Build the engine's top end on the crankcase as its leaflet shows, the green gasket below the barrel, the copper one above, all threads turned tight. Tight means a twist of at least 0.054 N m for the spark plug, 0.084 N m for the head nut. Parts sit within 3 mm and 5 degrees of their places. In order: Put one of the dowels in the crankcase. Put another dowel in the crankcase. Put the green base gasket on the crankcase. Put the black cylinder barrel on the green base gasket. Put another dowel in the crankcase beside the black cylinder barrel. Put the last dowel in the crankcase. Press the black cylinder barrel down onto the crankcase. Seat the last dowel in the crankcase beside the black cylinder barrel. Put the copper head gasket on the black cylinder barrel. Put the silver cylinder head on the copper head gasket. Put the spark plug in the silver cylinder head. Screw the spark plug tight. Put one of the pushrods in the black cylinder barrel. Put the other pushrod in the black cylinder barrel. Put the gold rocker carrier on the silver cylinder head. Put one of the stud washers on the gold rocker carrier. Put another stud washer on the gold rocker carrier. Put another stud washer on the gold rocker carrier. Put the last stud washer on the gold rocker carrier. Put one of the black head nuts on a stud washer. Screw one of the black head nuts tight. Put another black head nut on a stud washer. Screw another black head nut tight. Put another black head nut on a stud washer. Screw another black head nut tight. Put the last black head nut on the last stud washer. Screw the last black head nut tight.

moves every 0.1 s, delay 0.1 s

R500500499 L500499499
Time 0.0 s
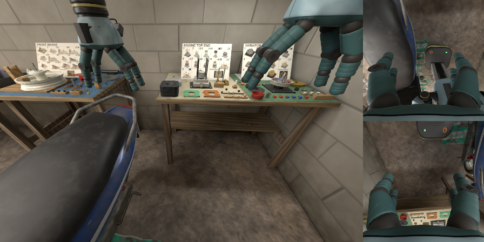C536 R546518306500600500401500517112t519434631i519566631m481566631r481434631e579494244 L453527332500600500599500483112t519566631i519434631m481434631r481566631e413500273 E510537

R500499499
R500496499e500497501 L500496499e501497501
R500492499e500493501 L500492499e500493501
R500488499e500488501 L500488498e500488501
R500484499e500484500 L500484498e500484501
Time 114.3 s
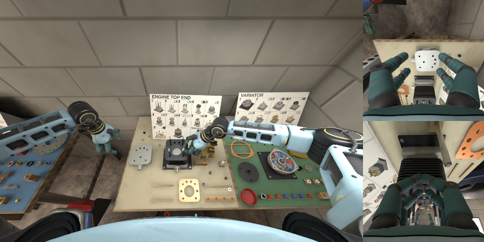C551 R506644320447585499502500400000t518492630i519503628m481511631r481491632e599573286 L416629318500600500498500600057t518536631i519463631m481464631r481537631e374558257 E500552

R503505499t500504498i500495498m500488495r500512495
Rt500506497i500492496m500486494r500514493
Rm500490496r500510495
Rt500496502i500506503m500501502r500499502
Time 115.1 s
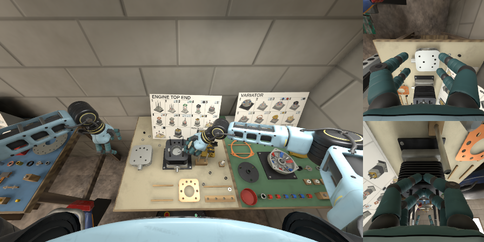C551 R507646320447585499501500400002t518490631i519508631m481507631r481494631e600573286 L416629318500600500498500600057t518536631i519463631m481464631r481537631e374558257 E500552

R500497499r500490500 L528492503
R501490499t500498500 L543489505r500501500e512505529
R502481499500500499500i500501500 L556486507e519506540
R505473499500500498500 L566486509e526507548
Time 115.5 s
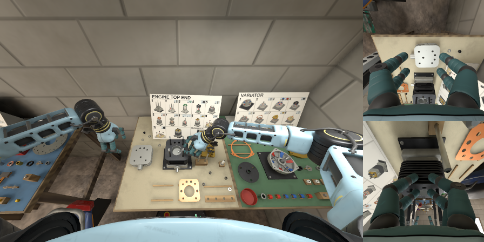C551 R507645320447585499501500400019t518482632i519517631m481516631r481484631e600573286 L424628319500600500498500600059t518538631i519463631m481462631r481537631e376559262 E500552

R514469499500500494500t500501500i500499500 L571488509500501500500e532509551
R529470499500500486500 L574491509e540510553
R544474499500500479500t500501500m500499500 L575494509e545510551
R555480499500500473500r500501500 L575497509e550510548
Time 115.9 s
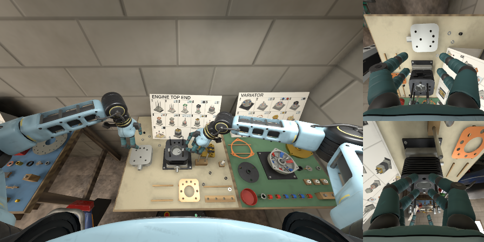C551 R511636320453588499501500400018t518483631i519517631m481517631r481483631e602568285 L446624323500600500499500600059t518538631i519463631m481462631r481538631e385562278 E500552

R559485499500500471500 L575498509e554508544
R556490500500500472500 L575499509
R549493499500500475500 L573502509
R538495500500499480500 L569510508
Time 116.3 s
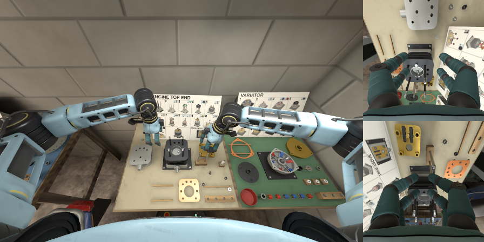C551 R529631320480598500501500400017t518484631i519517631m481516631r481484631e606560284 L470623326499600499499501600059t518538631i519463631m481462631r481538631e402565293 E500552

R527496499500499486500 L558521507501501499500
R515498499500500491500 L537535503
L517542501
L504540499
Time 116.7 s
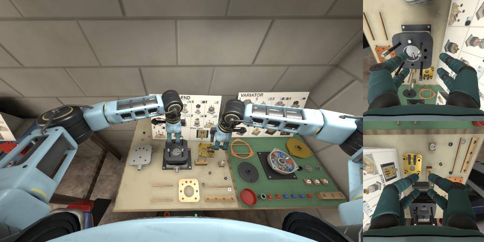C551 R540630320498600500502500400017t518484631i519517631m481516631r481484631e606557283 L490629329499600499500501600059t518538631i519463631m481462631r481538631e420568300 E500552

R499499499 L498531499
L498518499
hold
hold
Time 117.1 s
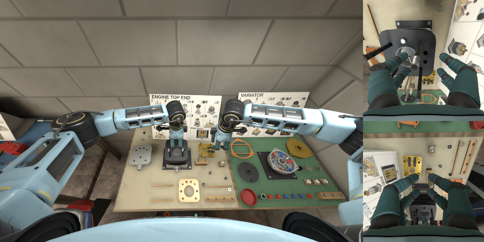C551 R541630320500600500501500400017t518484631i519517631m481516631r481484631e606557284 L492640329500600500500500600059t518538631i519463631m481462631r481538631e423573299 E500552

hold
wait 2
L499500499
hold
hold
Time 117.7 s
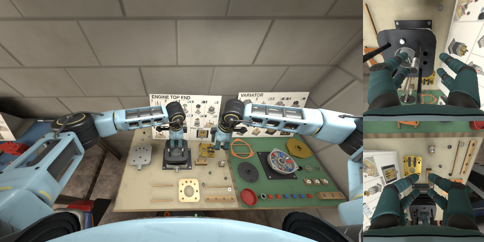C551 R541630320500600500501500400017t518484631i519517631m481516631r481484631e606557284 L492641329500600500500500600059t518538631i519463631m481462631r481538631e422573299 E500552

hold
hold
R499499498 L498499499
R498499498
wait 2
L499500499
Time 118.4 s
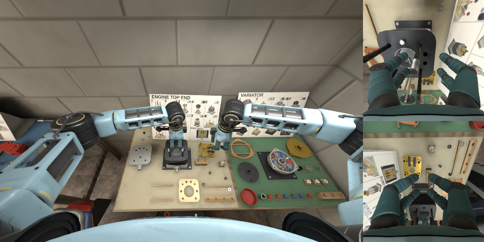C551 R541630320500600500501500400017t518484631i519517631m481516631r481484631e606557284 L491641329500600500500500600059t518538631i519463631m481462631r481538631e422573299 E500552

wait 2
L498506499
L498513500
L498517500
L499517499
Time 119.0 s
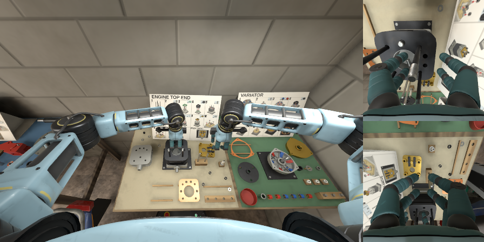C551 R541630320500600500501500400017t518484631i519517631m481516631r481484631e606557284 L491643330500600500500500600059t518538631i519463631m481462631r481538631e422574299 E500552

L499512499
L499508498
Lt500488501i500512501m500512501r500488500
hold
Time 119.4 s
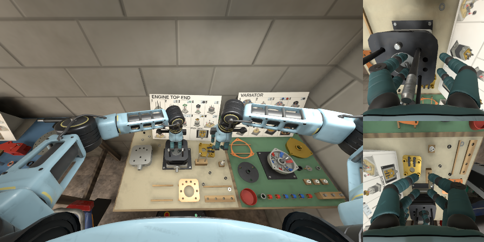C551 R541630320500600500501500400017t518484631i519517631m481516631r481484631e606557284 L491647330500600499500501600060t518538631i519462631m481462631r481538631e423576299 E500552

Lt500488500i500512500m500512500r500488500
Lt500494500i500506500m500511500r500494500
Lt500494499i500502499m500506499r500494499
Lt501494499i500501499m500500499r500494499
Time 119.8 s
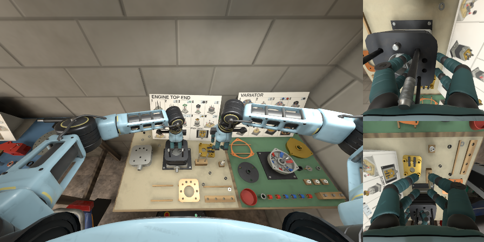C551 R541630320500600500501500400017t518484631i519517631m481516631r481484631e606557284 L491647330500600500500500600042t518529632i519471632m481472632r481530632e423576298 E500552

Lt501496499
Lt501498500m500502500r500498500
Lt500486496i500521494m500522494r500480494
L499500498499501500500t500474491i500538485m500539484r500463484
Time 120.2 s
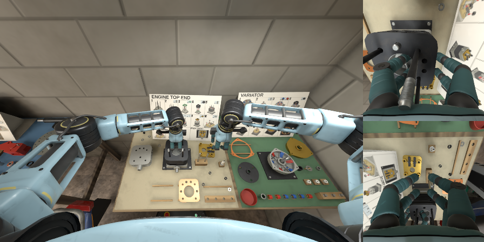C551 R541630320500600500501500400017t518484631i519517631m481516631r481484631e606557284 L491647330500600501499499600042t519529631i519470631m481471631r481529632e423576298 E500552

Lt500466484i500547473m500548472r500452472
Li500545474m500546473r500455474
L500500498
Lt501468486
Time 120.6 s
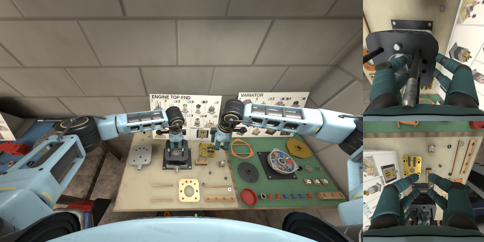C551 R541630320500600500501500400017t518484631i519517631m481516631r481484631e606557284 L491647330500600501496499600036t518526630i519474630m481474631r481525630e423576298 E500552

R500500499
hold
hold
hold
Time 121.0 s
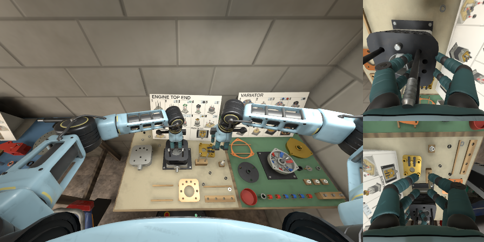C551 R541630320500600500501500400017t518484631i519517631m481516631r481484631e606557284 L491647330500600500496500600036t519527629i519474630m481475630r481525630e423576298 E500552

hold
L501499499497505501500
L502496499495504500500
L502493500
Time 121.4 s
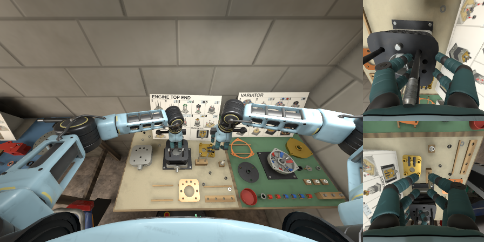C551 R541630320500600500501500400017t518484631i519517631m481516631r481484631e606557284 L491647330500600500495500600037t520527629i519474630m481475630r481525630e423576298 E500552

L502490500
L502488499
L501487498m500544473
L500486500498503500500t499515508i500481509m500483508r500517508
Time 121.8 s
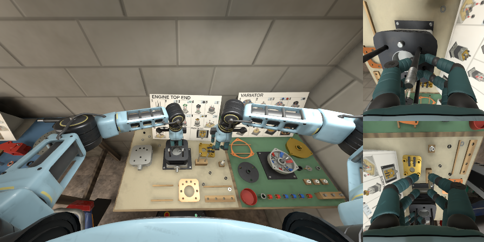C551 R541630320500600500501500400017t518484631i519517631m481516631r481484631e606557284 L491644330500600497497503600000t519507623i519497622m481495624r481505623e423575299 E500552

L499481500
L499482499
L499488499
Li500495501
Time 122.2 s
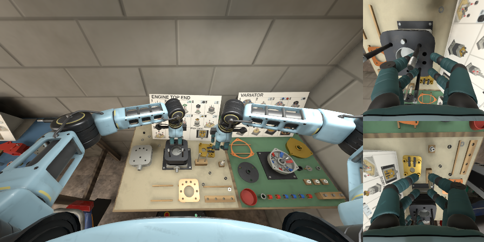C551 R541630320500600500501500400017t518484631i519517631m481516631r481484631e606557284 L491638330500600496499504600024t518521631i519481631m481481631r481519631e423573299 E500552

L499498499m500498500
Lr500501500
Lt500502500i500498500m500498500r500503500
L499503498501500500500t500514500i500486500m500486500r500514500
L500507498502500500500t500517500i500483500m500483500r500517500
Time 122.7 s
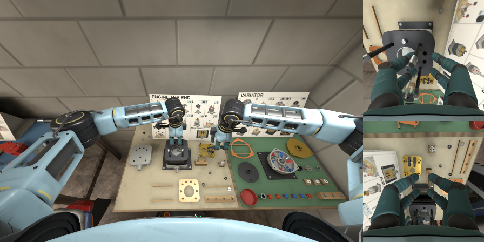C551 R541630320500600500501500400017t518484631i519517631m481516631r481484631e606557284 L491638330500600496499504600029t518523631i519477631m481478631r481523631e422572300 E500552

L500511497503500500500
L499513497504500500500
L499514498
L499514498
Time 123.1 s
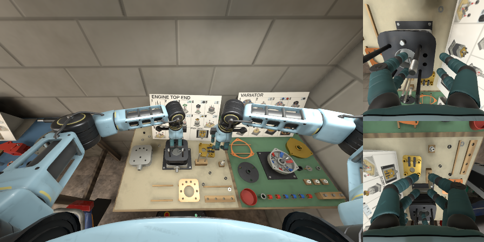C551 R541630320500600500501500400017t518484631i519517631m481516631r481484631e606557284 L491641329500600499499501600060t518539631i519462631m481462631r481538631e422573299 E500552

L499514499
L499514499
L499511499
hold
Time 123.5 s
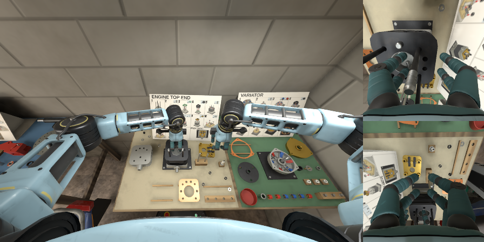C551 R541630320500600500501500400017t518484631i519517631m481516631r481484631e606557284 L491646330500600500499500600062t518539631i519461631m481461631r481538631e423575299 E500552

hold
hold
hold
L499501499
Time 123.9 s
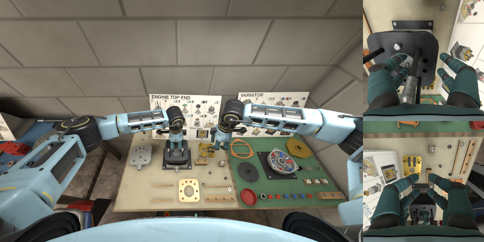C551 R541630320500600500501500400017t518484631i519517631m481516631r481484631e606557284 L491647330500600499499501600062t518539631i519461631m481461631r481538631e423576298 E500552

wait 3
Lt500498500i500503500m500502500r500498500
Lt500488500i500512500m500512500r500488500
Li500512500
Lt500488500i500512500m500512500r500488500
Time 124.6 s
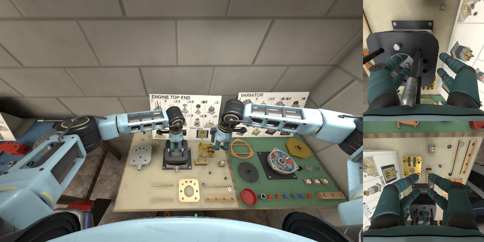C551 R541630320500600500501500400017t518484631i519517631m481516631r481484631e606557284 L491647329500600500499500600057t518536631i519463631m481462631r481536631e423576298 E500552

Lt500498500i500506500m500503500r500495500
Lt500493498i500509498m500511498r500489498
Lt500492498i500510498m500513498r500487497
Lt500490498i500512497m500514497r500486497
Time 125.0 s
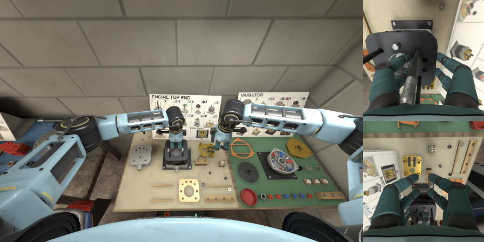C551 R541630320500600500501500400017t518484631i519517631m481516631r481484631e606557284 L491647330500600500499500600041t518529631i519472631m481469631r481530632e423576298 E500552

Lt500491498i500512497m500513497r500486496
Lt501490498i500514496m500514496r500485496
Lt501489498i500515496m500515496r500483496
Lt501488498i500516496m500516496r500482496
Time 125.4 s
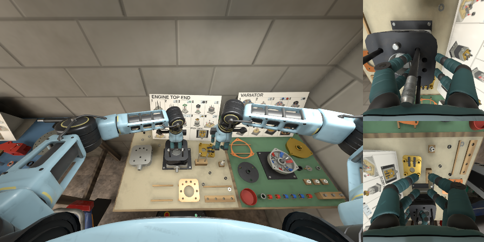C551 R541630320500600500501500400017t518484631i519517631m481516631r481484631e606557284 L491647330499600501499499600038t517528630i519473631m481472631r481528630e423576298 E500552

Lt501487497i500517495m500517495r500481495
Li500518495m500519495r500480495
Lt501485496i500520494m500520494r500479494
Lt501484496i500521494m500521494r500478494
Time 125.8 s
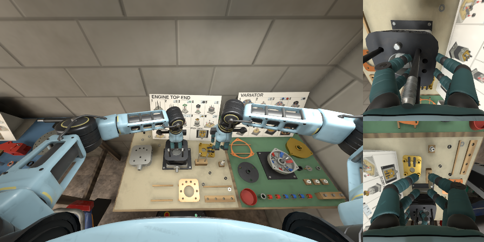C551 R541630320500600500501500400017t518484631i519517631m481516631r481484631e606557284 L491647330499600501497499600038t518528631i519474630m481473630r481526630e423576298 E500552

Lt501483496i500522493m500522494r500477493
Lt500482495i500523492m500523492r500476492
Lt500482495i500525491m500525492r500475491
Lt499480494i500526490m500526491r500474490
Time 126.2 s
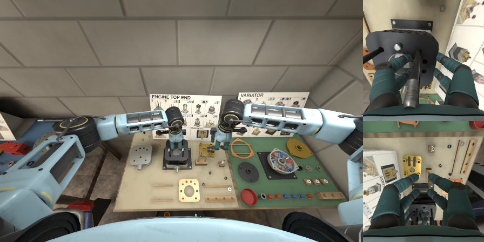C551 R541630320500600500501500400017t518484631i519517631m481516631r481484631e606557284 L491647330501600502494498600038t519528631i519474631m481473630r481526630e422576298 E500552

Li500527490m500527491r500473490
Lt500479494i500528490m500528490r500471490
Lt500478494i500530489m500529489r500471489
Lt500477493i500531488m500530488r500469488
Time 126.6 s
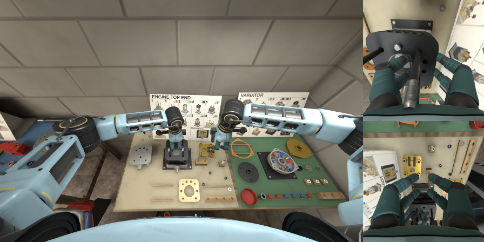C551 R541630320500600500501500400017t518484631i519517631m481516631r481484631e606557284 L491647330501600501495499600038t518527630i519474630m481474630r481526630e422576298 E500552

Li500532487m500531487r500468487
Lt500476492i500533486m500533486r500467486
Lm500532486r500468486
Lt500484495i500524492m500523492r500477492
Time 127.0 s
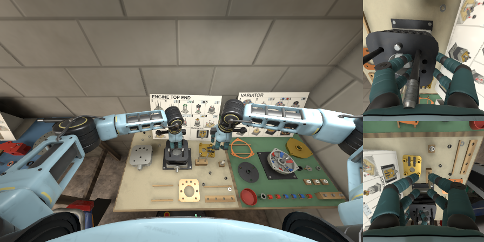C551 R541630320500600500501500400017t518484631i519517631m481516631r481484631e606557284 L491647330502600501494499600037t519527630i519474631m481474630r481525630e422576298 E500552

Lt499496500i500507499m500506499r500495499
Lt499504501i500495500m500494501r500505501
Lt499504501i500494500m500494501r500506501
Lr500505500
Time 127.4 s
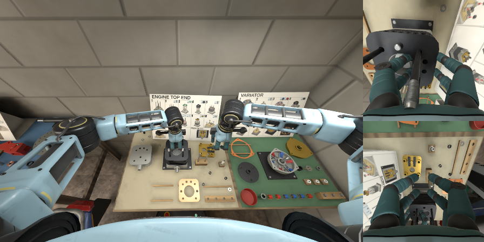C551 R541630320500600500501500400017t518484631i519517631m481516631r481484631e606557284 L491647330501600501495499600041t519530631i519473631m481472631r481528630e422576298 E500552

Lm500497500r500502500
hold
hold
L500501499
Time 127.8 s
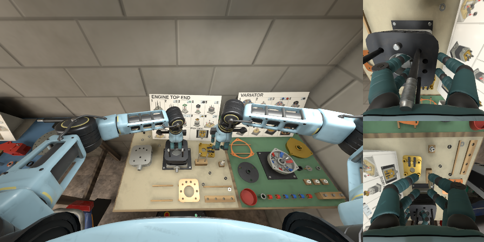C551 R541630320500600500501500400017t518484631i519517631m481516631r481484631e606557284 L491647329500600500499500600049t518533631i519468631m481468631r481533631e423576298 E500552

hold
L500502500r500499500
L499502499i500501500
L499502499
Lm500501500
